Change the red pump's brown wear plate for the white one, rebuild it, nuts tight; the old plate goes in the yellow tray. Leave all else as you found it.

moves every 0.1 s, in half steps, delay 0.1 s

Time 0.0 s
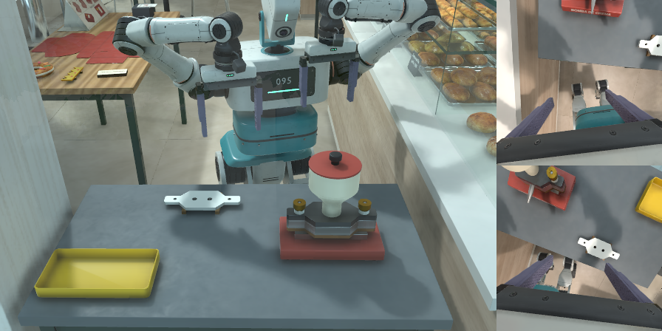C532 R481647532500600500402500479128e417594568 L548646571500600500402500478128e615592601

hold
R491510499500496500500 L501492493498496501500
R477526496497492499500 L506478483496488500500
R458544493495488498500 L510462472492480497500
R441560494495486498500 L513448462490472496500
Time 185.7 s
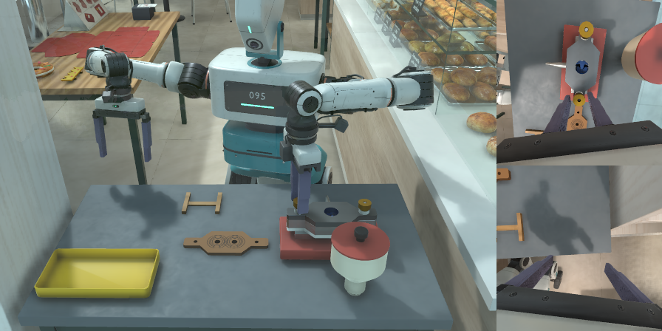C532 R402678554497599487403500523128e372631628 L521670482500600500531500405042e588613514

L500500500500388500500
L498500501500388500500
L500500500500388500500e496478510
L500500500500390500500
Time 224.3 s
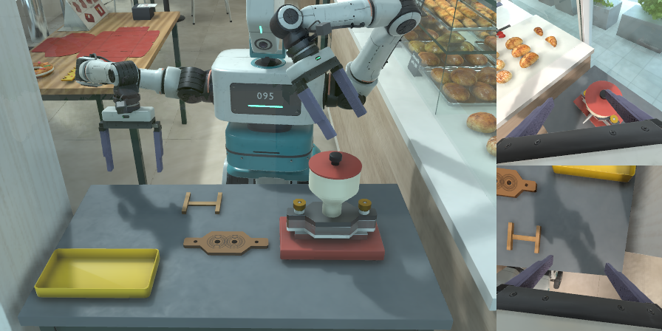C532 R415678535499599486400500504128e371631606 L552627498551577461440500420127e585579551

B500500575
B500500575
B500500572
B500500566
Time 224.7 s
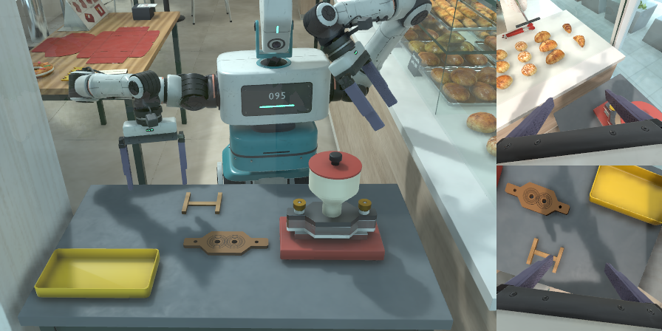C532 R434678516502599487402500482128e376631575 L576627511559577474459500409127e596579570

B500500558
B500500549
B500500538
B500500525
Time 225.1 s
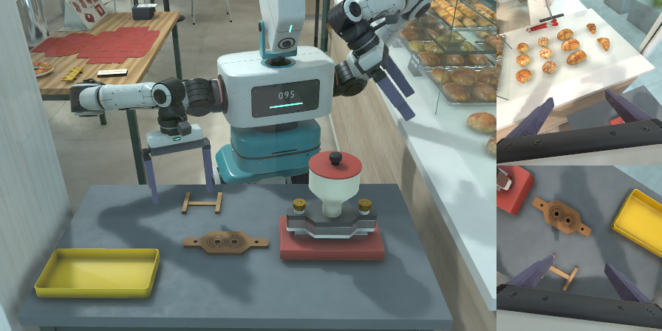C532 R451678504504599487406500465128e385631551 L592627523562577484475500403127e602579586

R498500501 L497500499 B500500511
hold
hold
hold
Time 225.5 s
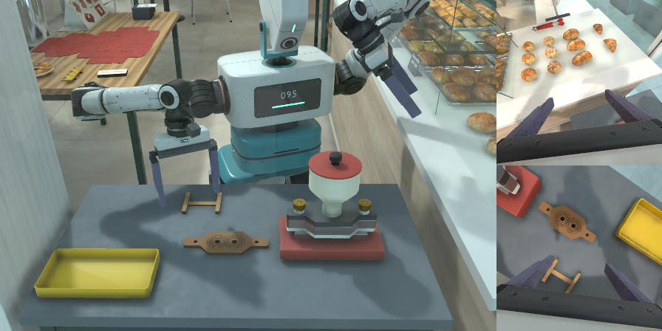C532 R454678503505599487407500462128e387631546 L594627526563577486478500402127e603579590

hold
R503500497500508500470
R506500493502518499500
R511500489503528501500
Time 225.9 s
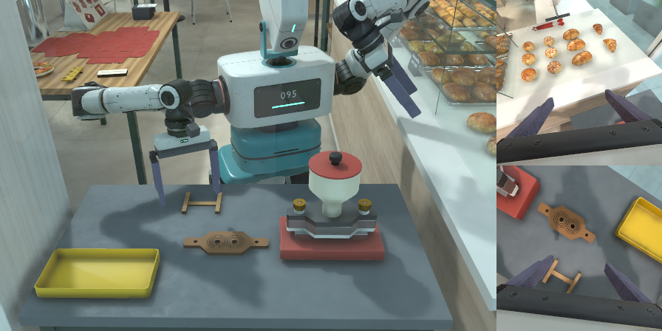C532 R455678502505599487406500466128e388631546 L594627526563577486478500402127e603579590

R514500486503536501500
R514500486503538501500
R514500486502538499500
R514500486502538499500
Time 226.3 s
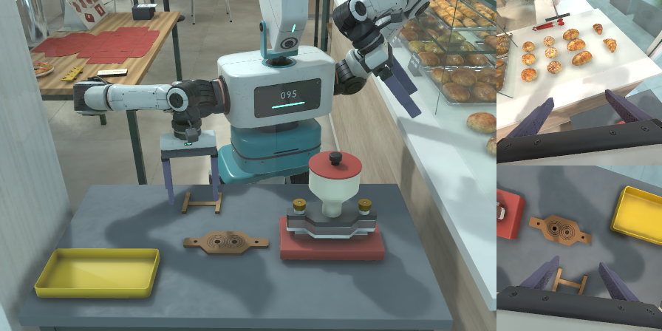C532 R458678499501599489400500492098e391625542 L594627526563577486478500402127e603579590

R514500486502538499500e521474483
R514500488502536499500e520474485
R514500488502536499500e520476485
R516502487502538499500e522476485
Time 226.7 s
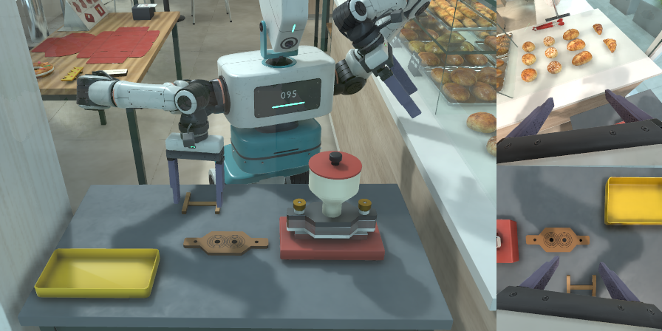C532 R461678496498600490402500521098e395620538 L594627526563577486478500402127e603579590

R516500485502538499500
R514498486502538499500
R514500486503538497500
R516502487503536497500
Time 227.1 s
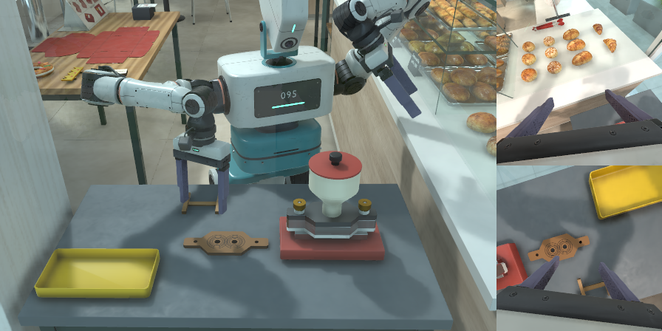C532 R464678493496600494414500551098e401615534 L594627526563577486478500402127e603579590

R516500487502536499500
R514500488502538499500
R514500486501538497500
R516500485501538497500e518486491
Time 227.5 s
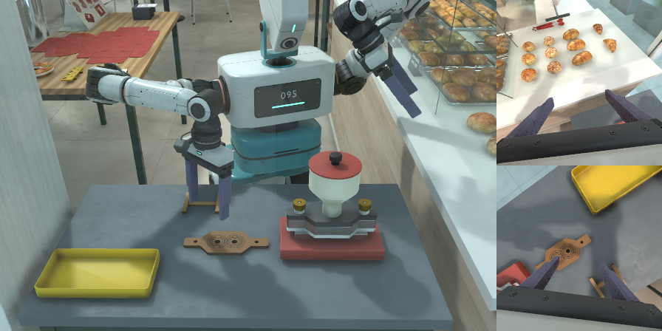C532 R467678491496600497430499571098e405613531 L594627526563577486478500402127e603579590

R516500487501536497500e517492489
R516500487501536497500e513506484
R516500485501538497500e514504486
R516500485501538497500
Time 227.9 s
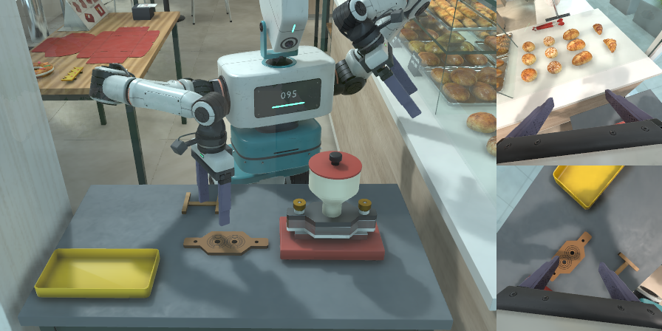C532 R471678487497600499456500590098e409612527 L594627526563577486478500402127e603579590

R516500487499538498500
R516500487499538498500
R516500485501536497500
R516502485500534496500
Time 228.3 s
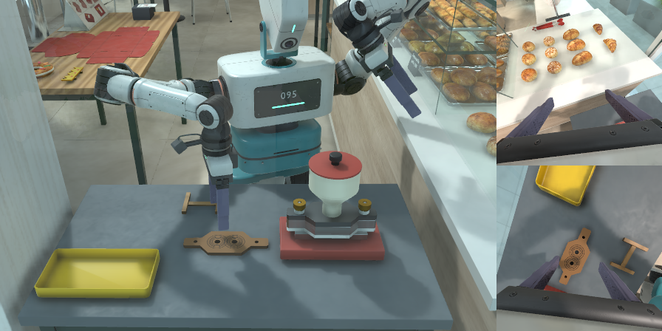C532 R474678484498600500480500598098e412610526 L594627526563577486478500402127e603579590

R514504488498532496500
R510516492499526498500
R506526493500516500500e507500495
R504526494500508500500e503500497
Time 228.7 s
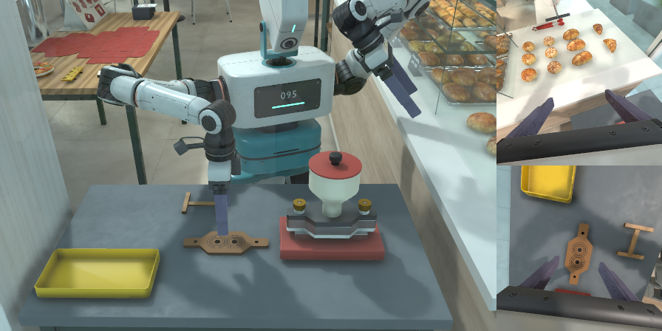C532 R477681482500600500501500600098e415610524 L594627526563577486478500402127e603579590

R502520499
R500512500
hold
hold
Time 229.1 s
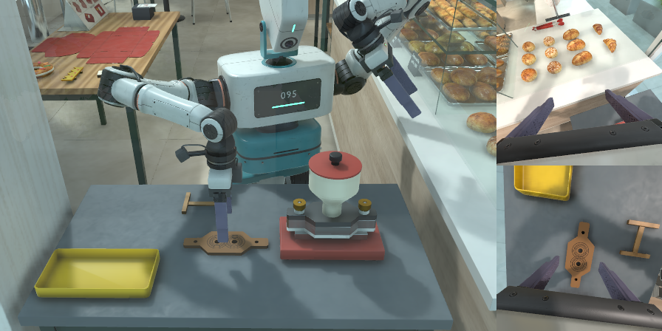C532 R477684482500600500503500600098e415611523 L594627526563577486478500402127e603579590

hold
R501520502e494516496
R500540500e490530491
R499552498
R500552500499500498500
